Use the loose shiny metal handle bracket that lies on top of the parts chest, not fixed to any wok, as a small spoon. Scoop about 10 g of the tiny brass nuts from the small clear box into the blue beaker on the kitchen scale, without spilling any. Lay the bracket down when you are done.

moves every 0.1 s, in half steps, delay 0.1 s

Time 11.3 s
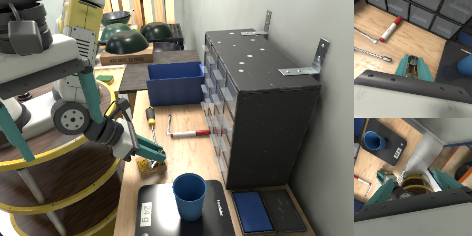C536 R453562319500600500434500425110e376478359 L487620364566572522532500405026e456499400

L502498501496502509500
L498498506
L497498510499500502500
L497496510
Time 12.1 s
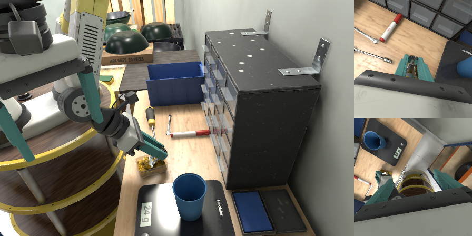C536 R453562319500600500434500425110e376478359 L488618365561577520531500405025e456496406

L509476504499500502500e504490522
L511474505499500502500
L513476506499500502500
L508478506499500502500
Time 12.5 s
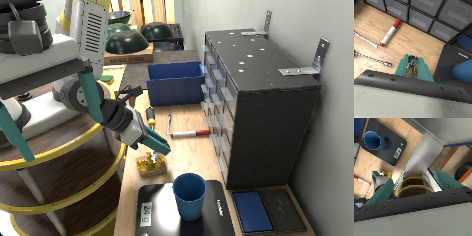C536 R453562319500600500434500425110e376478359 L491613366559578519531500405025e456493411

L507480505
L505484503499500502500
L503490502
L503494502
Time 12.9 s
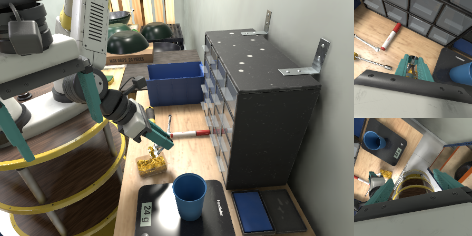C536 R453562319500600500434500425110e376478359 L492609366558579519531500405025e455491414

L502496501
hold
hold
hold
hold
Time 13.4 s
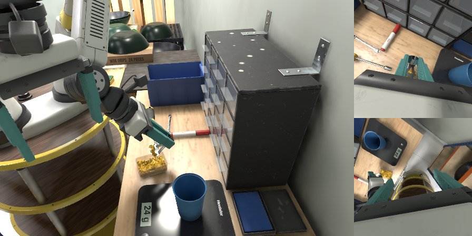C536 R453562319500600500434500425110e376478359 L493609366558579519531500405025e455491414

L497496500500502500500
L498494499500504500500
L500492497500508500500
L501488496500512500500
L502484494500514500500
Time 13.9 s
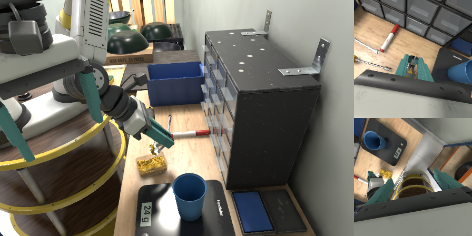C536 R453562319500600500434500425110e376478359 L493607365559579515525500403025e454489416

L503484490500516500500
L503482485500520500500
L507480480500524500500
L510478475500526500500
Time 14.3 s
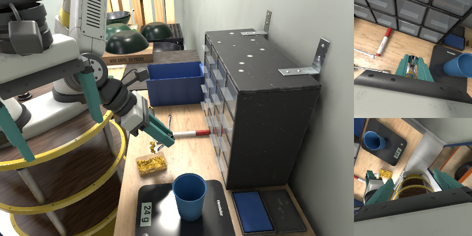C536 R453562319500600500434500425110e376478359 L494603362561579507511500401025e452487420

L512478469500528500500
L514478463500530500500
L515480459500532500500
L517480456498534499500
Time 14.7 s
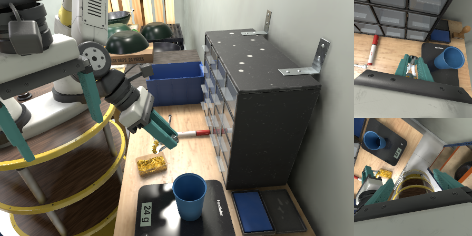C536 R453562319500600500434500425110e376478359 L497599354560579493488501401025e451485423

L516482453498534499500
L516484450500534500500
L517488446499536502500
L518490447497534500500
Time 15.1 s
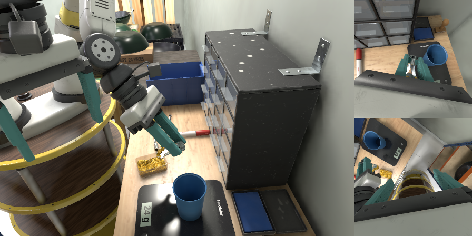C536 R453562319500600500434500425110e376478359 L501596343556579478463500407025e453486425

L517494448498532499500
L517496448500532500500
L518496451500530500500
L516496453498528499500e534524497
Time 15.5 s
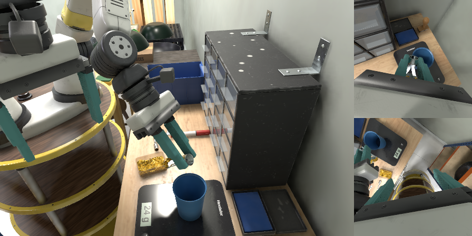C536 R453562319500600500434500425110e376478359 L506595331550580465442500419025e457489425

L514498456498524499500
L512498459499522502500
L511498464500518500500
L510498468498516499500
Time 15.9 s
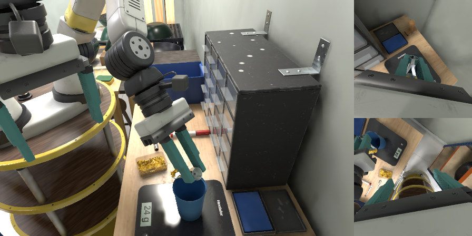C536 R453562319500600500434500425110e376478359 L509595322543580457429500429025e463494424

L510498475498512499500
L509498480500508500500
L506498485500506500500
L504498488
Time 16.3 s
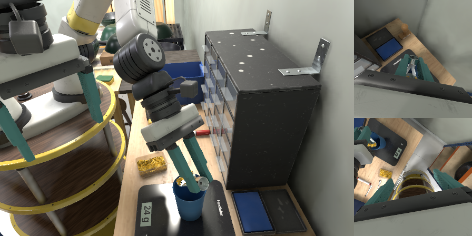C536 R453562319500600500434500425110e376478359 L511595317540579454424500435025e467497423

L502498494
L500498497
hold
hold
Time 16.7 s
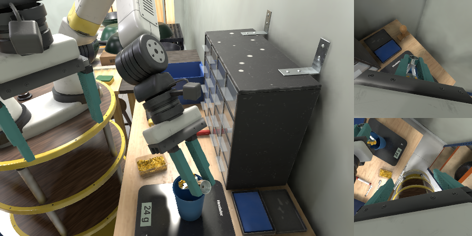C536 R453562319500600500434500425110e376478359 L512595316540579454424500435025e467497422

L499498502498500499500
L499498502497500498500
L499496502493500495500
L499496502491500491500
L499498502488500489500
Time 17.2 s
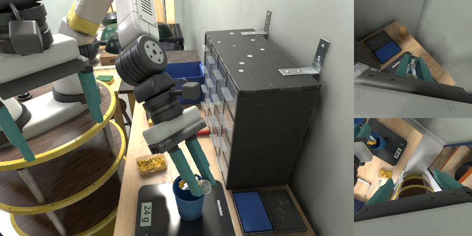C536 R453562319500600500434500425110e376478359 L512595316542577451424500435025e466496422

L496498502486500488500
L498498503485500487500
L498498503483500486500
L496498502482500484500
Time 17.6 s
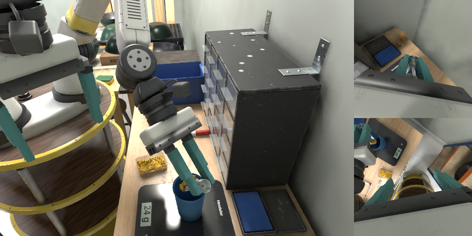C536 R453562319500600500434500425110e376478359 L512595316549567444424500435025e467496424

L496494502480500483500
L495490504478500482500
L494488505475502480500
L493484507475502477500
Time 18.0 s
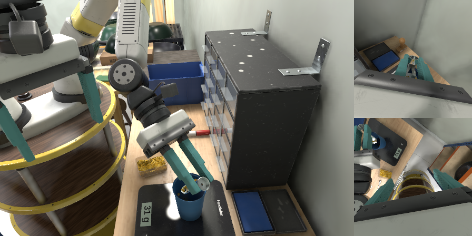C536 R453562319500600500434500425110e376478359 L511594317556551435424500435025e475503429

L491482509475500477500e545550510
L490482510473500476500
L490484510472500478500
L489484512473500479500
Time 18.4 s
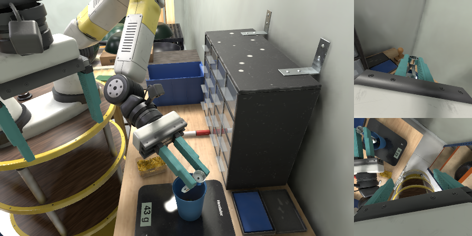C536 R453562319500600500434500425110e376478359 L509591318562527427424500435025e484513430

L489486512476500478500
L490488510480500481500
L491492506483500486500
L494494505490500490500
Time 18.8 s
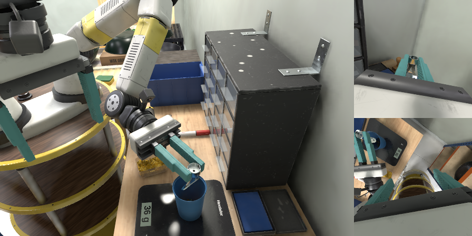C536 R453562319500600500434500425110e376478359 L507588321565505424424500435025e489522428

L498496503495500494500
hold
L497498500
hold
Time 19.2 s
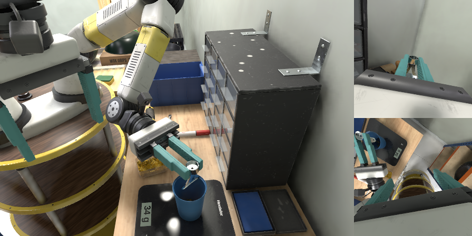C536 R453562319500600500434500425110e376478359 L507588321565500424424500435025e490524428

hold
L498496503
L498492506502500501500
L500486510504502505500
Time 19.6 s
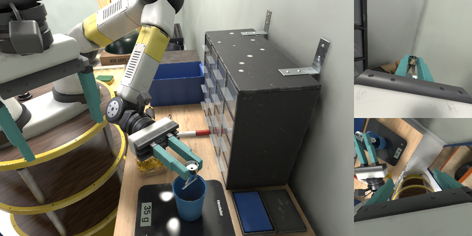C536 R453562319500600500434500425110e376478359 L507587321565500424424500435025e489523428

L500482514507504507500
L499484522513504509500e478454541
L499488526516506512500e471446544
L500496532518506516500e464440548
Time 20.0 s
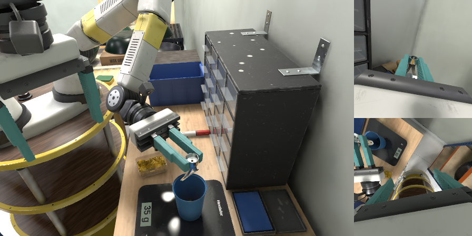C536 R453562319500600500434500425110e376478359 L507584325563510423422500437025e484513437

L499502536522508518500
L497506542526510519500
L496510547528510520500
L494512550531510522500
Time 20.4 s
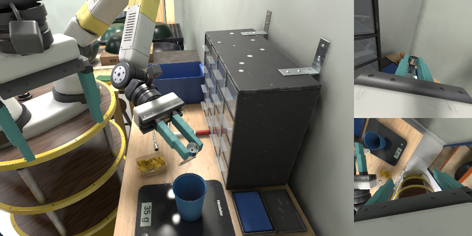C536 R453562319500600500434500425110e376478359 L507585333555531422418500442025e473498447

L495514553534510522500
L492518556534510522500
L491524557535512523500
L490532559537512521500
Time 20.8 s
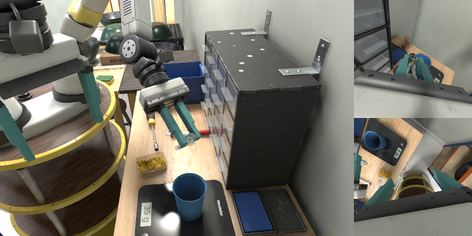C536 R453562319500600500434500425110e376478359 L506589345542557429414500449025e458487453

L488536558536510518500
L488542555534510517500
L488548555533510516500
L487552552530508514500
